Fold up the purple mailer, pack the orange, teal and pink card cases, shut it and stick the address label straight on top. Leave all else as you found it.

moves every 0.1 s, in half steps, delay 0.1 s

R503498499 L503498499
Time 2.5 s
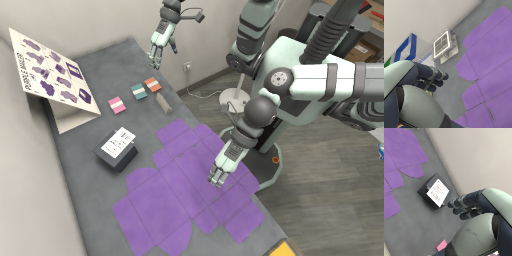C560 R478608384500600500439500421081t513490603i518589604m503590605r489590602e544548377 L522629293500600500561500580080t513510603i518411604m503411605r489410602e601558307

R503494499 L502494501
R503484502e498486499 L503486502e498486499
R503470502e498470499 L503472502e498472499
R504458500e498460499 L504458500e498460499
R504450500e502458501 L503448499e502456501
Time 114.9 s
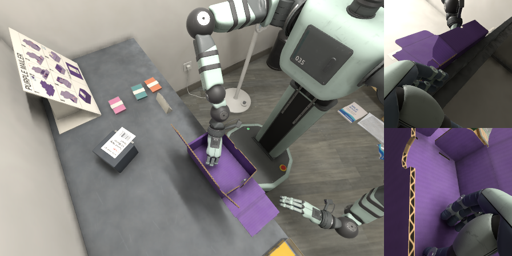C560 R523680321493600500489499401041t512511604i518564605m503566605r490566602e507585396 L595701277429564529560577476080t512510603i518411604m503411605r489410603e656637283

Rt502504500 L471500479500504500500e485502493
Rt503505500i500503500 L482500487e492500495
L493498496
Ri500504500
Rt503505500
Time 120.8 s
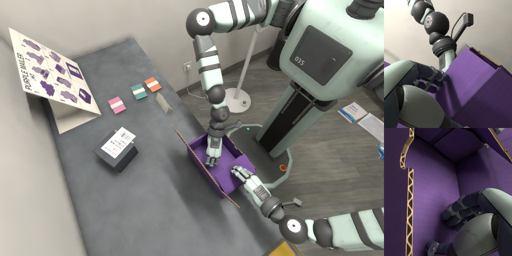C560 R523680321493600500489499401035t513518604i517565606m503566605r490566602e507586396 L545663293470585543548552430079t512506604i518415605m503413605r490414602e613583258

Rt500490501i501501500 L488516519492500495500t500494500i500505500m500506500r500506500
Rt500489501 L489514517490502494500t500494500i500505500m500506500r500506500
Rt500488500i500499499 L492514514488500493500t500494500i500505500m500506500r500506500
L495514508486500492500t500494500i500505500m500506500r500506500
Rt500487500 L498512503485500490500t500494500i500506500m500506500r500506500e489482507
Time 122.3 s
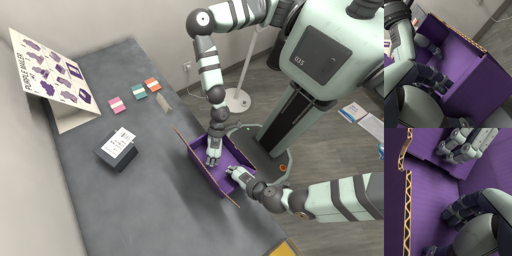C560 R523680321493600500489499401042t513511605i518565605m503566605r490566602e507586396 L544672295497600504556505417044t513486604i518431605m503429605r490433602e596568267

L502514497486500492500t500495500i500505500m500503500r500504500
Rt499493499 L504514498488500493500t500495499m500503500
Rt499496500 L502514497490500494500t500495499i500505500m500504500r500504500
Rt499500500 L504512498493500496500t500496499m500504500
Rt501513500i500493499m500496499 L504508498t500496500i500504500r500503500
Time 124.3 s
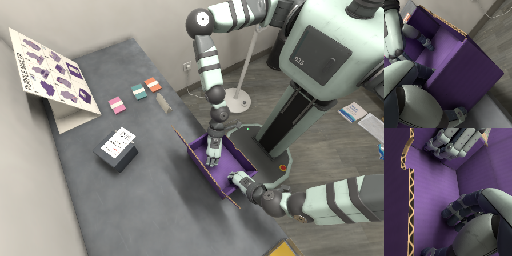C560 R523680321493600500489499401046t513508604i518567605m503566605r490566602e507586396 L546677292498600503555503417021t513473603i518440606m503439605r490440602e595570267

Rt499494500i500498500 Lt501483494i499515496m500508498r500504499
Rt499497500 Lt502483494i499515496
Rt499499501 L499498502t502482493i500515496m501507498r500503500
Rt499501501 Lt502481493i500515496m501507498r500503500
Rt499503501i501498500 Lt502480492i500515495r500503500
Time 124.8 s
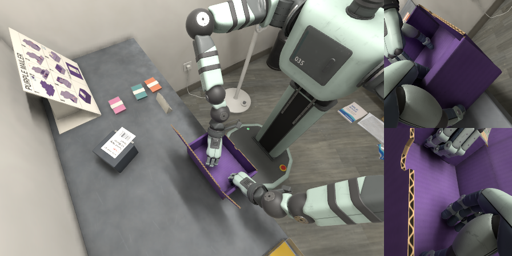C560 R523680321493600500489499401048t513505605i517566605m503566605r490566602e507586396 L546677291499600503556503417013t513470603i517445605m504444604r489444601e595570267

Rt500504500 Lt502479491i499515495m500507498
Rt500505500 Lt503478490i499515495m500507498r500502500
Rt500506500 Lt503477489i500515495r500502500
Rt500507500 L496496507502500501500t503477489i500513495m500505499r500502500
Rt500509500 Lt504475487i500514494r500503500
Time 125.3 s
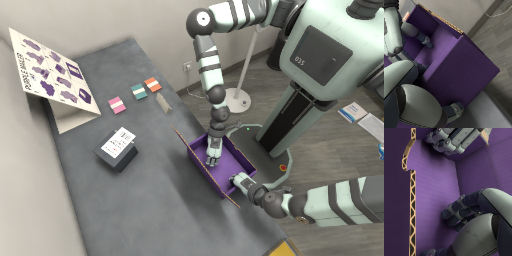C560 R523680321493600500489500401047t512507605i518566605m503566605r490566602e507585396 L546677291499600502556503417004t513467602i518450604m504450604r489448601e595571267

Rt500510500 Lt504474486i499515494m500506498
Rt500511499i500498500 Lt504472485i499517493m500507497r500503499
Rt500512499 Lt504472484r500503499
Rt500513499i500497500 Lt504471483i499517492
Lt505470482i500518492
Rt501514499 Lt505469481m500507497r501503499
Rt501515498i500496499
Rt501516498i500495499 L495498508499500502500t504473485i500516493m500506497
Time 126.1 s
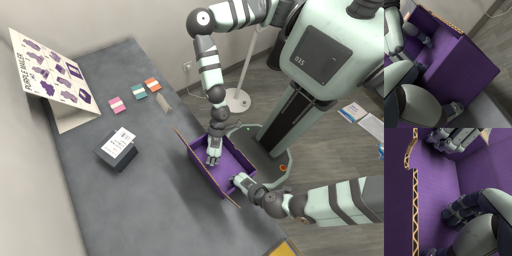C560 R523680321493600500489499401045t512509605i518567605m503566605r490566602e507586396 L546677291499600503556503417003t513467603i517451605m503450604r490450601e595571267

Rt501515498 L492494505496500507500t501489496i500506498m500502499r500501500
L490492501493500512500t500501500i499500500m501500500r499500500
L487490499489500517500r499499500
Rt502506500i500498501 L486488496487498520500i499500500
Rt502504501 L490490494487498520500t499497499
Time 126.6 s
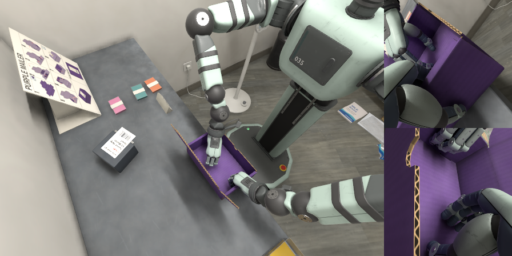C560 R523680321493600500489499401033t512519603i518565605m503566605r490566602e507586396 L544675290487599495556503417008t513471604i517450605m504450604r489449601e597569266

Rt502503501 L495494497487498520500t499496499r500501500
Rt502501501 L498496499487500520500t499495499m499500500
Rt502500501 L500498500488500519500
Rt503498501i500499500 L501498503487498518500t499494498i500501499
Rt503497501 L502500504487498518500
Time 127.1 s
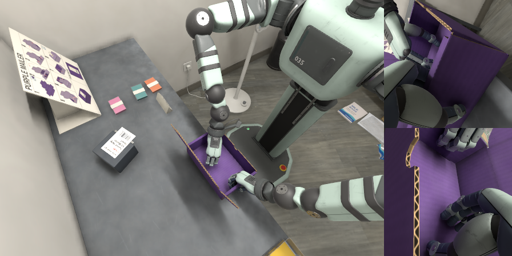C560 R523680321492600499489499401033t512519604i518564606m503566605r490566602e507586396 L543674289472595485556504417007t513470604i517450605m503450604r489450601e599568265

Rt503496501 L501500503490500515500t499494497e514514490
Rt503495501 L501500503493500512500t499494497r501502499
Rt503494501i500501500 Lt499500500i501497501m500499501r501499501
Rt503494501 Lt500497500i501501500m501500500r501500500
Rt504493501i500502500 Lt501487496i500507498m501503499r500501500
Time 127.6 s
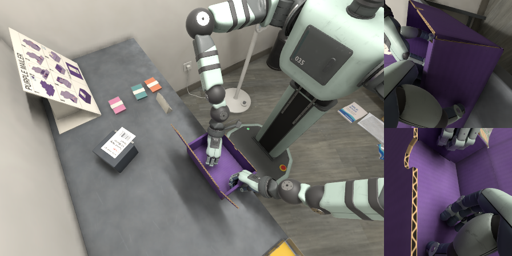C560 R523680321492600500489499401034t512518604i518563605m503566605r490566602e507585396 L543674289462590478557503418009t513470603i517449605m503449605r490449602e602570263

Rt504492501i500502500 Lt503477490i500513495m500506497r500503499
Rt504491501i500502500 Lt502480491i499510496m500505498
Rt504490501i500502500 Lt502483493
Rt504490501 Lt501485494i499508497
Rt504489501i500502500 Lt501486495i500507498m500504499
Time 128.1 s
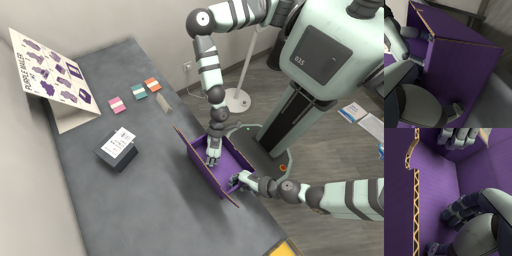C560 R522680321492600500489499401037t513517604i518566605m503566605r490566602e507585396 L543674289462590478556503418005t513468603i517451605m503450604r490450602e602570263

Ri500501500 Lt501486495
Rt504488501i500499500 Lt501487495m500503499
Rt504487500i500499500 Li500506498
Lr500501500
Rt503486500 Lt501488495
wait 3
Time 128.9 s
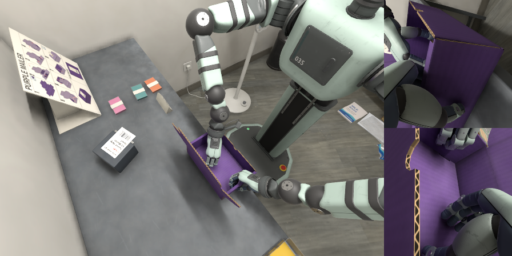C560 R523680321492600500489499401043t514510604i517566605m503566605r490566602e507586396 L543674289462590478556503418005t513468603i517451605m503450605r490449602e602570263

Rt501493501
hold
Rt500497501 Lr500502499
Rt500498501
Rt499500501i500499500 L500500504
Rt499502501
Rt499503500
Rt499504500
Rt498505500
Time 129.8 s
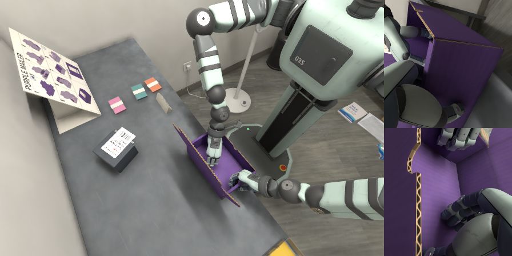C560 R523680321493600501489500401045t514508605i518565605m503566605r490566602e507585396 L543674289462590478557503418005t513468603i517451605m503450604r489450602e602570263

R497512508497502501500t498506500
R496502507497506501500t498507500
R493488503497510501500t498507499e496502510
R492474497497510501500t498507499
R497458498498508499500t500502499 L499498502499500502500
R502444501t501499500 L497498498
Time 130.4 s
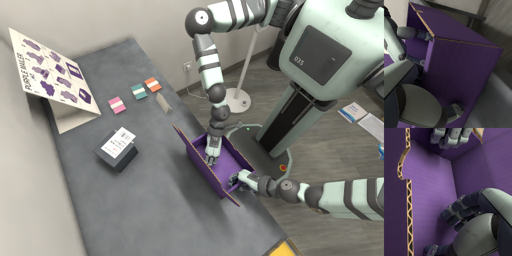C560 R522677321493600501483499402038t512515605i518565605m503566605r490566602e507585397 L543674289463590478556503417005t513468603i517451605m503450604r489450602e602570263

R503436502 L490498496
R501430503i500501500 L483498494500502500500
R500432504t500499500 L476500492
R500440507e501464517 L475500491
R497450520497500498500 L478498491
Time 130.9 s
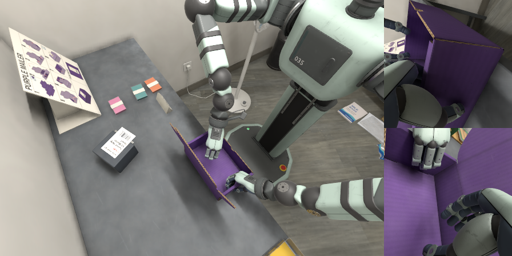C560 R522659321493600500481499402039t513514604i518566605m503566605r490566602e507571400 L538674288462590479555504417005t513468603i517451605m503450604r489450602e600571264

R489456536493500496500 L479498492500502500500
R486462545490500494500 L481498493
R488470546490498494500 L483498494
R492480535492498495500 L488500497
R497490517 L496500500
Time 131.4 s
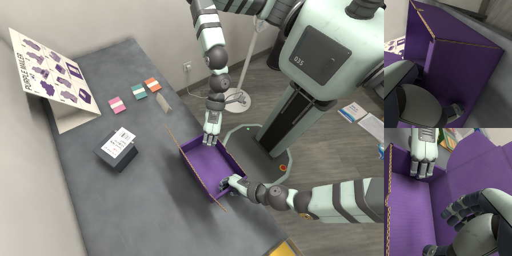C560 R519650329497600494481494402040t513513604i518566605m503566605r490566602e505567415 L534674285462590479555504416005t513468603i517451605m503450604r489449602e598571265

hold
hold
hold
hold
hold
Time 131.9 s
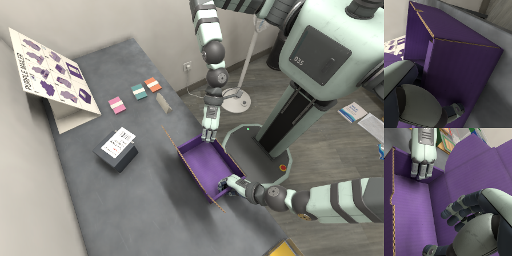C560 R519649331499600492481492402040t513513604i518566605m503566605r490566602e505567418 L533674285462590479555504416005t513468603i517451605m503450604r489449602e597571265

R500500504 L504498500
hold
hold
hold
R493498515500506500500t500497500i500503500m500503500r500503500 Lt500494498i500503499m500502499r500501500
R481498531499512502500t500493500i500506500m500507500r500507500 L502498501t500499500i500501500m500501500r500501500
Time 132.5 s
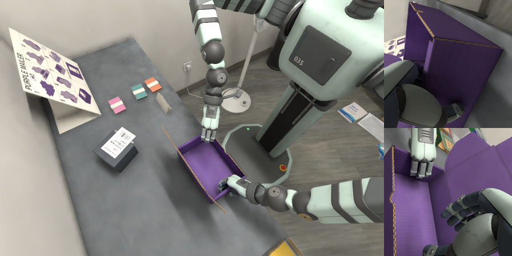C560 R518649332499600492481492402040t513513604i518566605m503566605r490566602e505568419 L533674285462590479555504416005t513468603i517451605m503450604r489450602e598571265

R470498540499516502500t500490500i500509500m500510500r500510500 L502496501t500501500i500499500m500499500r500499500
R464496546497518501500t500488500i500511500m500511500r500511500 L502494501
R461496551497518501500t500491500i500509500m500509500r500509500e505510557 L503490502501500498500t500501500i500499500m500498500r500498500
R458496556499520502500t500494500e507512556 L504482505501500494500i500499500r500498500
R460496557500520500500 L506472506506498487500t500504500i500495500m500496500r500495500
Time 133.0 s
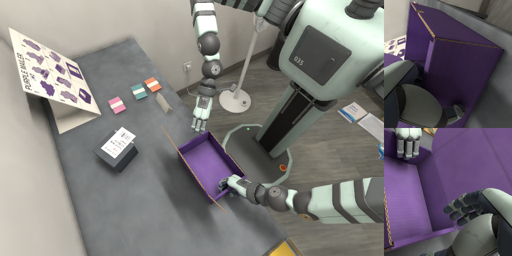C560 R509648343496600491466490406066t512500605i518579606m503579605r490579602e506569434 L533673285463591479555504416009t513470604i518449605m503448605r489448602e598569266

R461496556500520500500 L507464507511498483500t500511500i500491500m500492500r500492500
R462496549497520501500 L510460506512498484500t500514500i500488500m500489500r500489500
R468498544499518502500 L510458506512496484500t500515500i500488500m500487500r500488500
R475496536499514502500 L511456505515490483500t500513500i500488500m500487500r500488500
R481496526500510500500 L511456502516486486500t500513500i500488500m500488500r500488500
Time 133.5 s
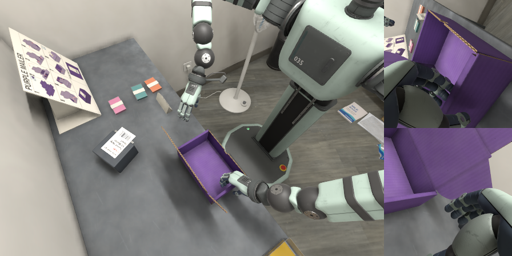C560 R499648356494599491450489414069t512498604i518580605m503580605r490580602e510570447 L536663287477596488558504419036t513485604i518436605m503435605r489435602e600560267

R490498515 L513456498516480489500t500512500i500488500m500488500r500488500
R497500505500502500500 L518458494515476491500t500512500i500488500m500488500r500489500
L527458484517472496500t500511500i500491500m500490500r500491500
L537460471516466501500m500494500
L546460460517460503500m500498500e589494475
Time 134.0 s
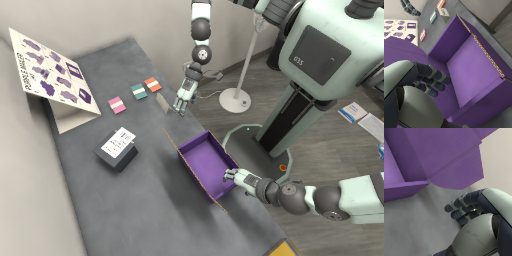C560 R496648359494599491447489416069t512498604i518580605m503580605r490580602e511570448 L541652285485599499575510434071t512502604i518418605m503418605r489419602e613553264

L548462457518460504500i500499500e596500478
L543470461516466505500
L532478471511474505500
L518488483506484501500
hold
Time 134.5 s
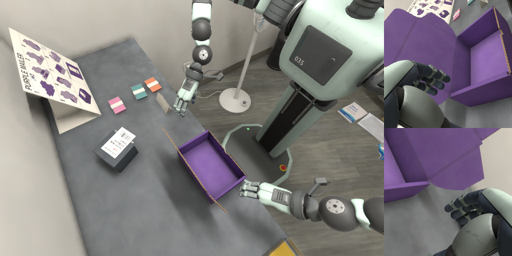C560 R497647359494599491447489416069t512498604i518580605m503580605r490580602e511570448 L551644275480598508590521462075t512505604i518417605m503417605r489417602e633554261

hold
L501498503
B501500500
B508499501
R502498501 B518497502
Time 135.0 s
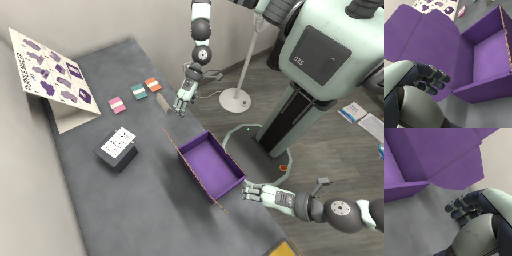C560 R496647359494599491447489416069t512498604i518580605m503580605r490580602e511570448 L551644275481598508591521463075t512505604i518417605m503417605r489417602e633554261

B526496503
B524497502
B514498501
hold
L516490508
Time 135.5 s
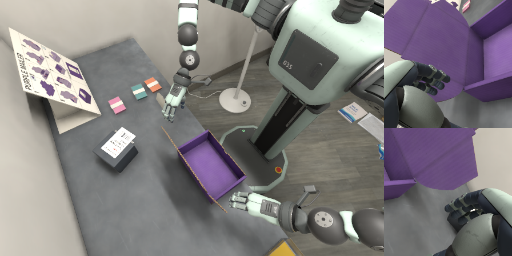C560 R485649353495599491448490415069t512498604i518580605m503580605r490580602e501570444 L540645270482598508591520464075t512505604i518417605m503417605r489417602e624553257

hold
hold
hold
hold
hold
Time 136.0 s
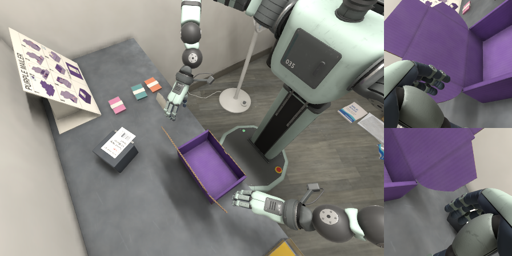C560 R487648354495599491448489415069t512498604i518580605m503580605r490580602e501570443 L542644270481598508591520464075t512505604i518417605m503417605r489417602e624554257

hold
hold
R486500529500506500500
R468504558501512498500
R455504583502518497500
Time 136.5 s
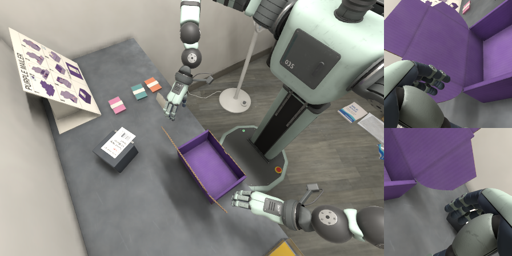C560 R487647356494599491446489416069t512498604i518580605m503580605r490580602e502571446 L543644271481598508591521464075t512505604i518417605m503417605r489417602e624553257

R451504597504522498500
R445504605504524498500
R442504610504524498500
R440506614504524498500
R441506612504522498500
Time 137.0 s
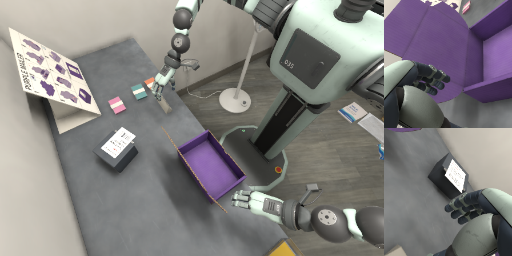C560 R471649385496600495429493430069t512498604i518580605m503580605r490580602e517580468 L543644271481598508591521463075t512505604i518417605m503417605r489417602e624554257

R444508607504520498500
R451510597504518498500
R458510582503512499500
R464514567502508501500
R472532556500504500500
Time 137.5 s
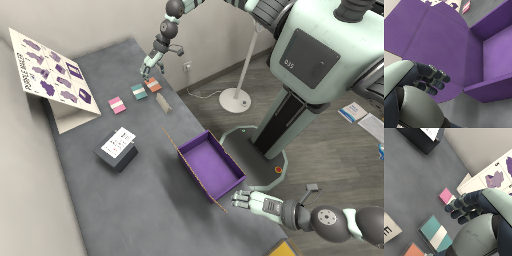C560 R457652410497600498419496441069t512498604i518580605m503580605r490580602e525587475 L542644271481598507591521463075t512505604i518417605m503417605r489417602e624554257

R478550545
R482554536
R487548525
R494528513
R501508506
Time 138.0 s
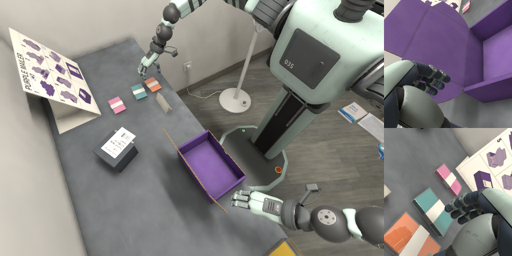C560 R452663420497600498419497442069t512498604i518580605m503580605r490580602e524587474 L542644271481598507591521463075t512505604i518417605m503417605r489417602e624554257

hold
R503498499
hold
hold
hold
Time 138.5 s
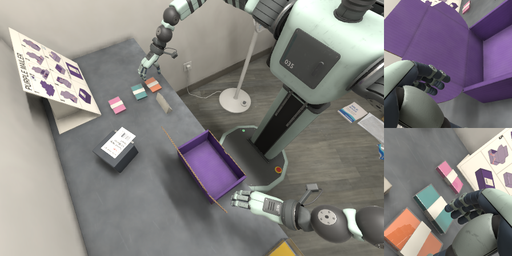C560 R451665421497600498419496442069t512498604i518580605m503580605r490580602e524587474 L542644271481598507591521463075t512505604i518417605m503417605r489417602e624554257

hold
R506496499
hold
hold
R501498498
hold
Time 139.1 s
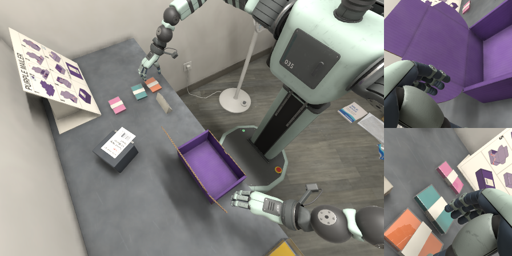C560 R452665421497600498419496442069t512498604i518580605m503580605r490580602e524587474 L543644271481598507591521463075t512505604i518417605m503417605r489417602e624554257

hold
R503512499
R503528495500498500500
R504538493
R503538492500498500500
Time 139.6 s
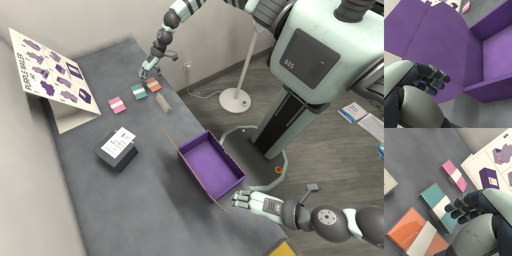C560 R452670420497600498419497441069t512498604i518580605m503580605r490580602e521586472 L543644271481598507591521463075t512505604i518417605m503417605r489417602e624554257

R502532497
R503528499
R504524500
R503522499
R503518499
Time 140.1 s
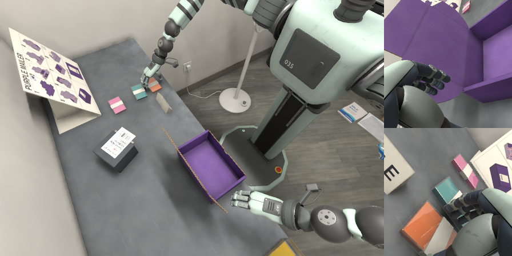C560 R452678419497600498419497441069t512498604i518580605m503580605r490580602e516585468 L543644271481598507591521463075t512505604i518417605m503417605r489417602e624554257

R502512501
R502504501
hold
R503498499
hold
Rt500502500i500499500m500498500r500499500
Rt500505500i500495500m500495500r500495500
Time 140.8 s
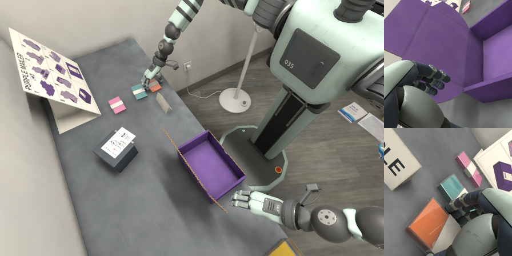C560 R452680419497600498419497441069t512499604i518580605m503580605r490580602e515585467 L543644271481598507591521463075t512505604i518417605m503417605r489417602e624554257

Rt500508500i500492500m500491500r500492500
Rt500510500i500490500m500489500r500490500
Rt500504500i500499500m500499500r500494500
Rt500508500i500498500m500499500r500496500
Rt501515500i500495500m500499500r500499500
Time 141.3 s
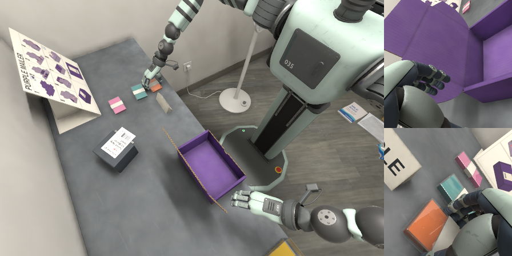C560 R452680419497600498419497441056t513505604i518573606m503573605r490572602e515585467 L542644271481598507591521463075t512505604i518417605m503417605r489417602e624554257

Rt500516499i500493500m500497499
Rt500516499i500492500m500495500
Rt500514499
Rm500495500
Rt499514499
hold
R502496501
R502482501
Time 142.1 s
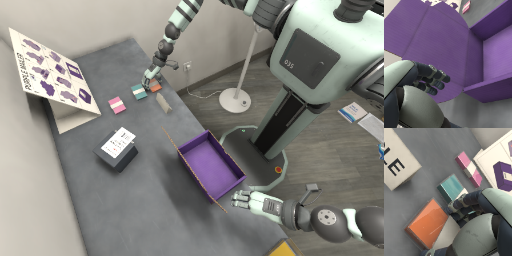C560 R452680419497600498419497441054t513507605i518573606m503573606r489573602e515585467 L542644271481598507591521463075t512505604i518417605m503417605r489417602e624554257

R502468501
R503454499502498501500
R503444499
R502432501
R502426501
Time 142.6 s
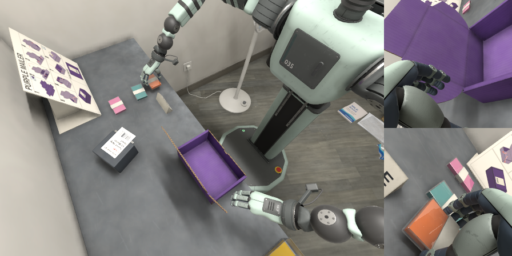C560 R452671419497600498420497440054t513507605i518573606m503573606r489573602e520585471 L542644271481598507591521463075t512505604i518417605m503417605r489417602e624553257

R502426501
R503434499
R509458489
R517482477
R530492457
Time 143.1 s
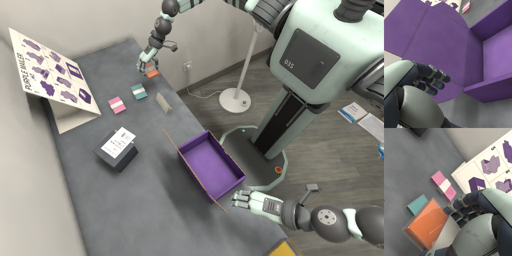C560 R452655418497600498420497440054t513507605i518573606m503573606r489573602e526588475 L543644271481598507591521463075t512505604i518417605m503417605r489417602e624554257

R542492437
R554494418499498502500
R564494403
R572494390500498500500e448456455
R579496379e431452430
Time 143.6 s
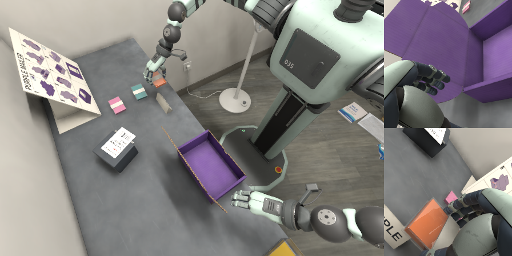C560 R464653400497600498420496440054t513507605i518573606m503573606r489573602e521584472 L543644271481598507591520463075t512505604i518417605m503417605r489417602e624554257

R583498373498498499500e420446402
R584498371498498499500e417438369
R586496372e423442338
R587496370498498499500e441450313
R587498370498498499500e466462296
